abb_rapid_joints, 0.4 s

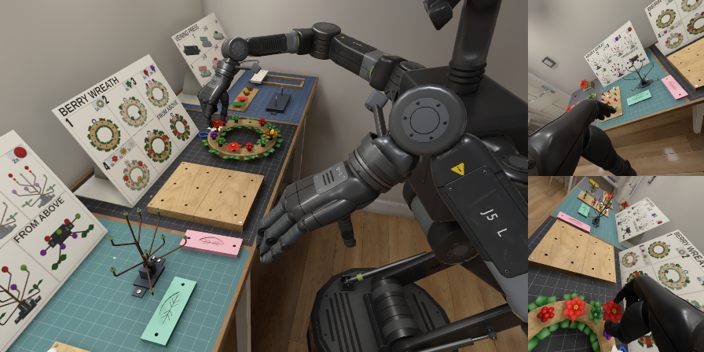R joints 110 58 -102 82 114 -56 -31, 585 -305 112, 1 0 -100, 67 74 0, 18, tips 15 24 124, 15 69 125, 6 45 63, -10 41 57, -22 41 51. L joints 101 77 -50 122 87 -99 43, 401 337 271, 0 0 -100, -100 0 0, 96, tips 15 12 123, 21 -106 124, 4 -106 125, -13 -107 122, -28 -104 102. Torso joints 198. Base. Camera 480 663 633, -4 -80 -61, -100 4 2
T_ROB_R: MoveAbsJ [110.2,58.1,-101.6,81.5,114.1,-56.3,-30.7], vmax, fine, tool0;
T_ROB_R: g_MoveTo 18.3;
T_ROB_R: Set_thumb [15.0,23.8,124.4];
T_ROB_R: Set_index [15.0,69.5,125.2];
T_ROB_R: Set_middle [6.5,44.7,63.0];
T_ROB_R: Set_ring [-10.2,41.4,57.0];
T_ROB_R: Set_little [-21.7,41.3,51.4];
T_ROB_L: MoveAbsJ [100.8,77.0,-49.8,122.3,87.3,-99.5,42.5], vmax, fine, tool0;
T_ROB_L: g_MoveTo 96.0;
T_ROB_L: Set_thumb [15.1,12.0,123.1];
T_ROB_L: Set_index [21.1,-105.7,124.2];
T_ROB_L: Set_middle [4.0,-106.2,125.3];
T_ROB_L: Set_ring [-12.5,-106.9,121.5];
T_ROB_L: Set_little [-28.1,-104.4,102.2];
Set_torso [198.0];
Set_base [0.0,0.0,0.0];

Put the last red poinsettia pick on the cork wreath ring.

T_ROB_R: MoveAbsJ [110.0,72.2,-99.0,86.8,113.9,-60.8,-35.2], vmax, fine, tool0;
T_ROB_R: g_MoveTo 3.2;
T_ROB_R: Set_thumb [15.4,33.9,122.4];
T_ROB_R: Set_index [16.2,59.7,123.3];
T_ROB_R: Set_middle [6.5,44.3,63.5];
T_ROB_R: Set_ring [-10.5,41.6,56.8];
T_ROB_R: Set_little [-21.1,40.6,51.9];
T_ROB_L: MoveAbsJ [100.8,76.9,-49.8,122.3,87.3,-99.5,42.5], vmax, fine, tool0;
Set_base [-0.1,0.0,0.0];
